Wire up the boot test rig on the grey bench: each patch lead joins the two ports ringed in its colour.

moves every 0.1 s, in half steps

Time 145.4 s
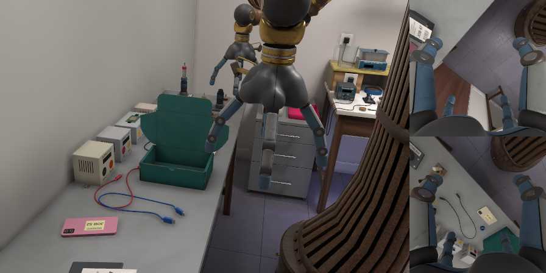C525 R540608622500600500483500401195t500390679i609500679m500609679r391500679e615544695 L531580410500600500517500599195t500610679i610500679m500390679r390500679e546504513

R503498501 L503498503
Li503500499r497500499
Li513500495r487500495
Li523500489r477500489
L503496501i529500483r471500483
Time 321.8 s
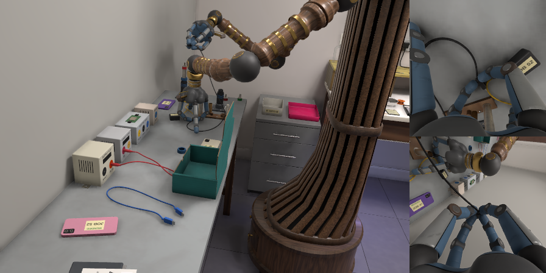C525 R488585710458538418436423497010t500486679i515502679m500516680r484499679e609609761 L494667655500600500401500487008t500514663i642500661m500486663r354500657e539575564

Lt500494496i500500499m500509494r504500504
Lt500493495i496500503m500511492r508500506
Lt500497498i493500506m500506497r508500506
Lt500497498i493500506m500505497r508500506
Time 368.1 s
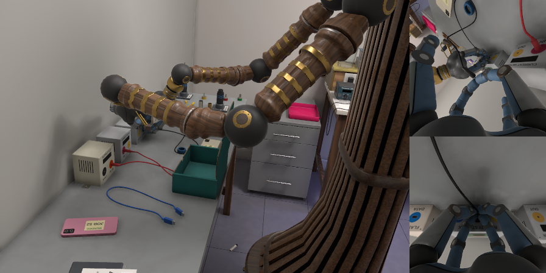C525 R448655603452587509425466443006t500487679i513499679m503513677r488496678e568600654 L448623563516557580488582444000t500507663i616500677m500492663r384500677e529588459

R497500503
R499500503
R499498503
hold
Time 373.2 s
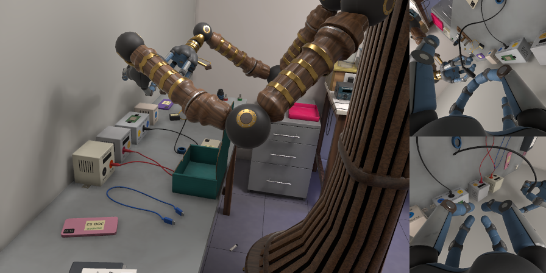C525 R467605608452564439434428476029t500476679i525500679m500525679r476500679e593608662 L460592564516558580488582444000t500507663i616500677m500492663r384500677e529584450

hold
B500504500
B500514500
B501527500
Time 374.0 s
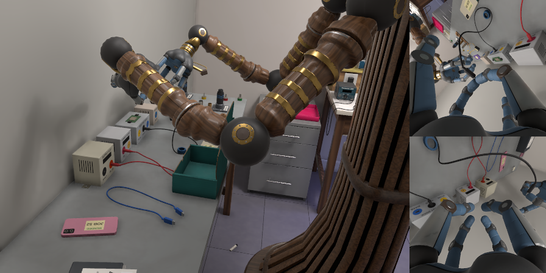C525 R462605582453564439434429476029t500476679i525500679m500525679r476500679e588608640 L454592538516558580488582444000t500507663i616500677m500492663r384500677e525584428

B501560500
B501557500
B502552501
Lt500486486m499516487 B502546501
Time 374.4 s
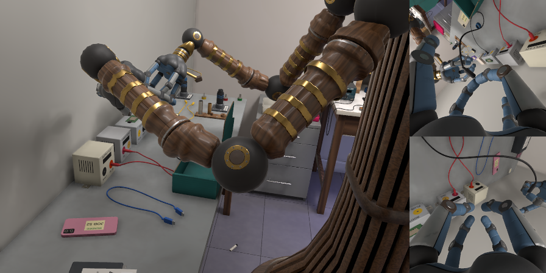C525 R457605557453564440434429476029t500476679i525500679m500525679r476500679e583608615 L449592514516557580488582444000t500507663i616500677m500492663r384500677e520584403

B501537500
B500525500
B500512500
hold
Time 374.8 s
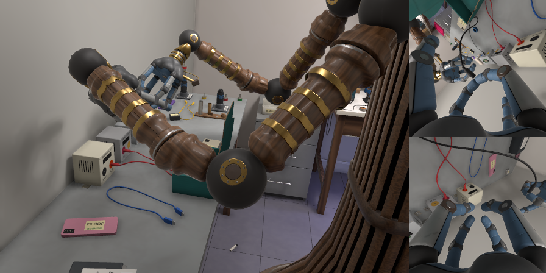C525 R455605548453564440434429476029t500476679i525500679m500525679r476500679e581608603 L447592504516557580488582444000t500507663i616500677m500492663r384500677e517584391

hold
hold
hold
hold
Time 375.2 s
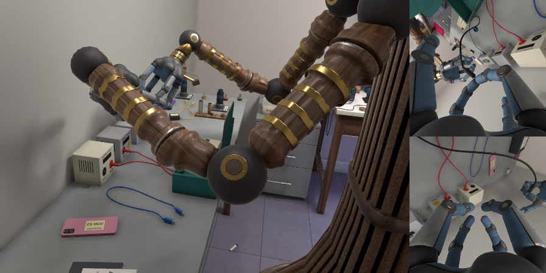C525 R455605550453564439434429476029t500476679i525500679m500525679r476500679e581608604 L447592506516558580488582444000t500507663i616500677m500492663r384500677e517584392

hold
hold
hold
R504502500496500500500 L503504503502498499500
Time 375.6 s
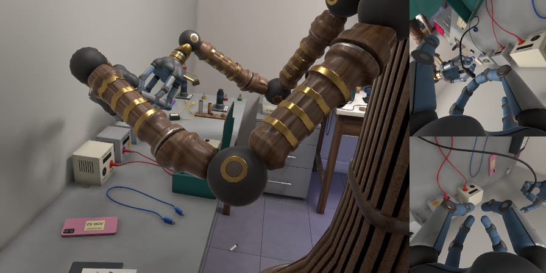C525 R455605549453564439434429477029t500476679i525500679m500525679r476500679e580608604 L447592505516557580488582444000t500507663i616500677m500492663r384500677e517584391

R511514495480494498500 L507528512515490500500
R518526490458488498500 L511558521530478500500e584588524
R524540486438484497500 L517584530542470498500e616602523
R529550481427482496500 L518592534549466497500e628594527
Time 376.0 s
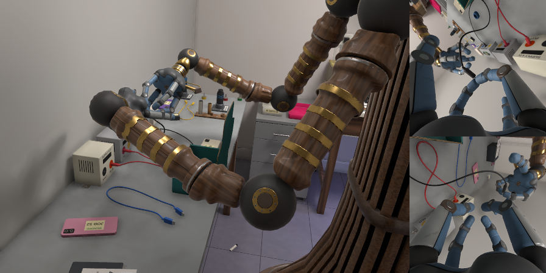C525 R459611545461538416434425497029t500476679i525500679m500525679r476500679e586613597 L449606511502536593497593465000t500507663i616500677m500492663r384500677e534599395

R530552479425482497500 L516584532543468499500e617580538
R528550478428482498500 L513570527535472501500e600568558
R517536467440486497500 L510542518522484500500
R506522452458490498500 L505514507508494499500
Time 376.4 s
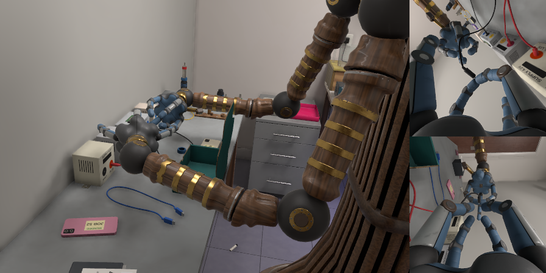C525 R464619539472493404431432525029t500476679i525500679m500525679r476500679e587617587 L451618517486514598502599486000t500507663i616500677m500492663r384500677e556614405

R499508446478494498500
R495498450 L501498497
R496494469
R499496487500500500500
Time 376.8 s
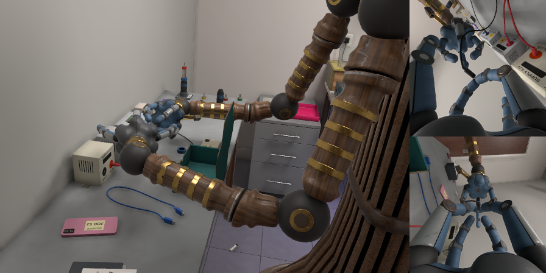C525 R463620530473487404430434528029t500476679i525500679m500525679r476500679e584617584 L451618516486514598502599486000t500507663i616500677m500492663r384500677e556614405

R501496497
R502498499
hold
hold
hold
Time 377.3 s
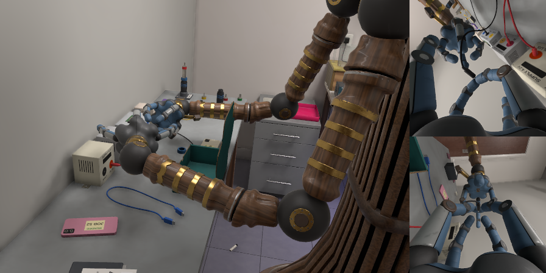C525 R462619530473487404430434528029t500476679i525500679m500525679r476500679e584617584 L451618516486514598502599486000t500507663i616500677m500492663r384500677e556614405

R496494484500498500500
R489492468
R488492460
R489492459500500500500
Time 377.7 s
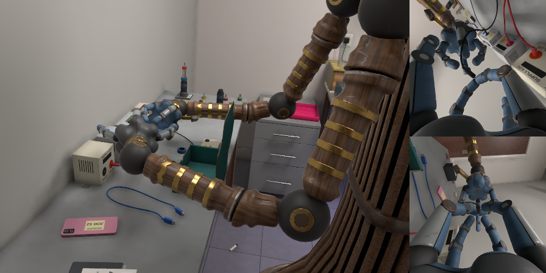C525 R460618524475487404430434528029t500476679i525500679m500525679r476500679e582616584 L451618516486514598502599486000t500507663i616500677m500492663r384500677e556614405

R493492468
R498494479t500499500
R501496491
hold
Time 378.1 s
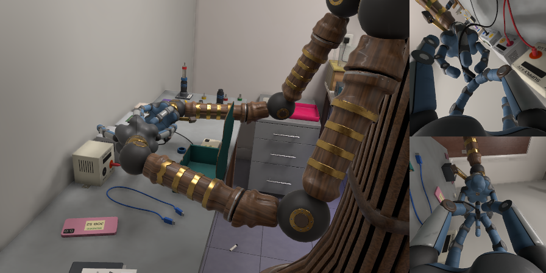C525 R459617519475487404430434527030t500476679i525500679m500525679r476500679e581616582 L451618516486514598502599486000t500507663i616500677m500492663r384500677e556614405

hold
Rt500503500i498500500m500497500r503500500
Rt500505500i495500500m500495500r505500500
Rt500505500
Rt500505500i495500500m500495500r505500500
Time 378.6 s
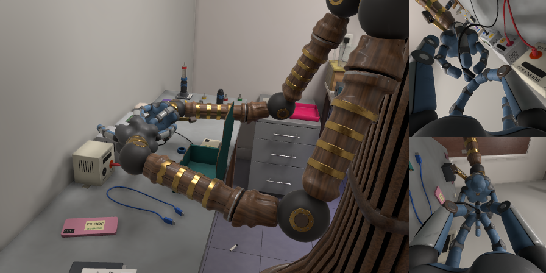C525 R459617519475487404430434528022t500480679i521500679m500521679r479500679e581616582 L451618516486514598502599486000t500507663i616500677m500492663r384500677e556614405

Rt500505500i495500500m500495500r505500500
Rt500505500i495500500m500499500r505500500
Rt500505500i495500500r506500500
Rt500502499i498500499m500496498r503500499
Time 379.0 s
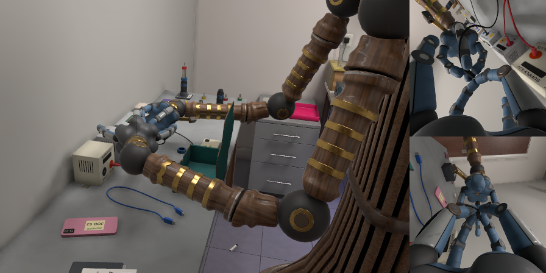C525 R459617519475487404430434528016t500484680i517500680m500520680r483500680e581616582 L451618516486514598502599486000t500507663i616500677m500492663r384500677e556614405

Rt500509495i487500493m500484493r514500493
Rt500517490i476500485m500473485r524500484
Rt500521487i469500480m500467480r531500479
Rm500469480
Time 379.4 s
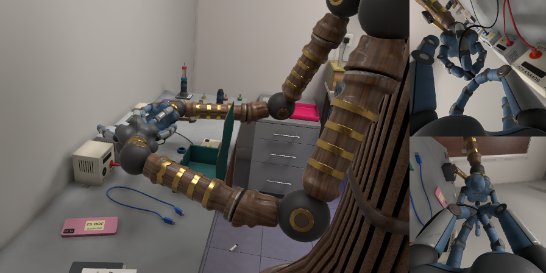C525 R459617519474487404430434528011t500486679i515501679m501517679r486499679e581616582 L451618516486514598502599486000t500507663i616500677m500492663r384500677e556614405

hold
Ri471499481r528501481
hold
Lt500489490m499512491
Lt500496497m500504497
Lt500501500m500499500
Lt500502500
Lt500503500m500498500
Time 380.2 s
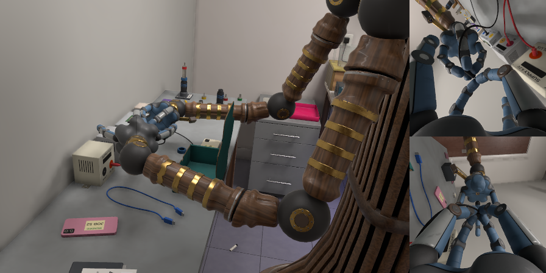C525 R459617519474487404430434528011t500486678i515501679m501517679r486499678e581616582 L451618516486514598502599486000t500508663i616500677m500492663r384500677e556614405

Lt500503500m500497500
Lt500506500i505500497m500494500r495500497
Lt500511500i516500491m500491500r483500491
Lt500508500i517500491r479500487
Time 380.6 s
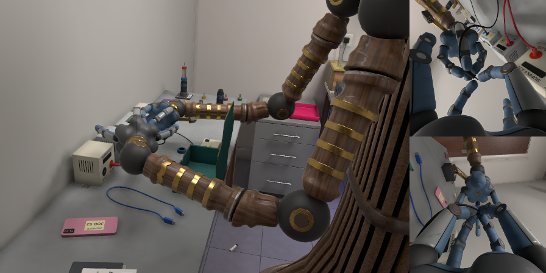C525 R459618519475487404430434528010t500487678i515501679m500516679r486499678e581616582 L451618516486514598502599486012t500517663i625500672m500485663r374500672e556614405

Lt500504500i516500490r480500487
Li514500490r488500491
Li512500490r491500492
L504498498i509500493r494500495
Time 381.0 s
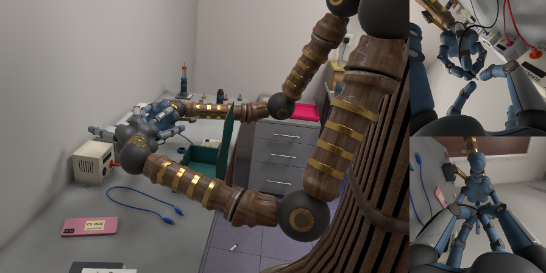C525 R459618519475487404430434528010t500487678i515501679m500516679r486499678e581616582 L451618516486514598502599486017t500519663i642500661m500482663r358500661e556614405

L505496487i505500496
L504494474
L494494470i501500499
L482496473
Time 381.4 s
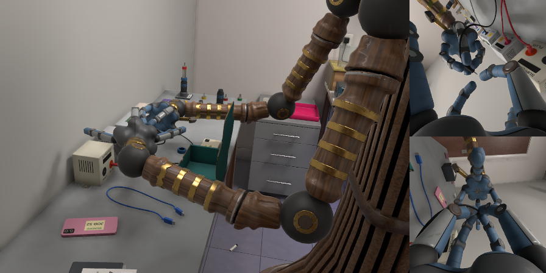C525 R459617519475487404430434528010t500487678i515501679m500516679r486499678e581616582 L450617511486514598502599486017t500519663i645500658m500482663r354500658e557614404

R502500499 L484498483
L495498493
hold
hold
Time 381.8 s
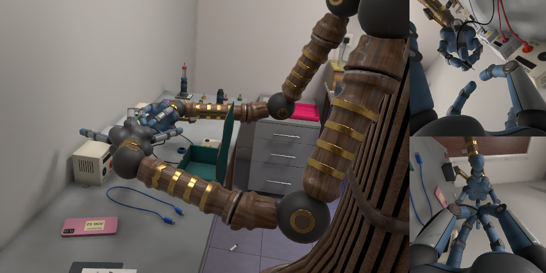C525 R459618519475487404430434528010t500487678i515501679m500516679r486499678e581616582 L448617509486514598502599486017t500519663i646500657m500482663r354500658e555613403

hold
hold
R491502495517504499500e496494517 L506496474
R480506489537508500500 L507494445500502500500
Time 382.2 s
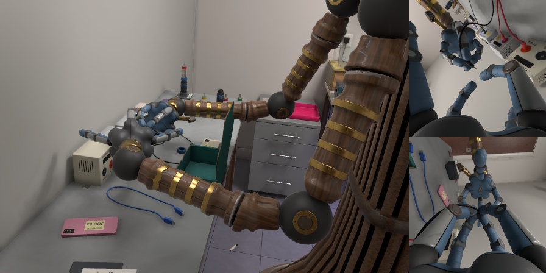C525 R457619518473496404430432523010t500487678i515501679m500516679r486499678e581616583 L448616505486514598502599486017t500519663i646500657m500482663r354500658e556613402

R472510484553512502500 L495496424497510503500e477476460
R465514478566516503500 L481502417495520504500e438454444
R458514478571518503500e470476543 L467506416493526505500e412440445
R460514477568518502500e455468547 L461510423494528507500e403434458
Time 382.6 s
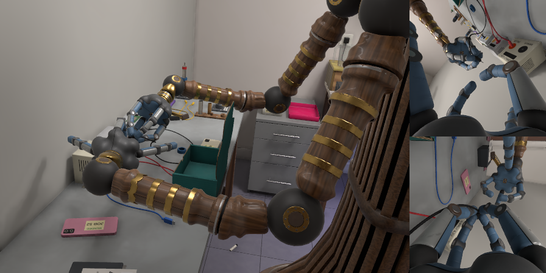C525 R448624514462540416432427496010t500487678i515501679m500516679r486499678e578613590 L444618488500517599496598483017t500519663i646500657m500482663r354500658e547606392

R461514479566518503500 L460508425494530507500
R463514479566518503500 L463508427492530508500
R465514478566518503500 L464508428492528508500
R466524480557516502500 L469506435493524505500
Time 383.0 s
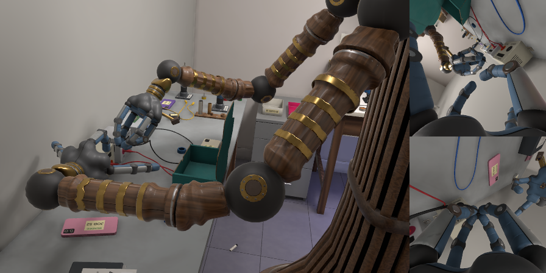C525 R439629510453572450431434470010t500487678i515501679m500516679r486499678e563604596 L435620471521522595487597481017t500519663i646500657m500482663r354500658e526590389

R467534483546512502500 L474504448493520505500
R479536491527508502500 L488502472
R492530501509504501500 Le482482503
R500518504
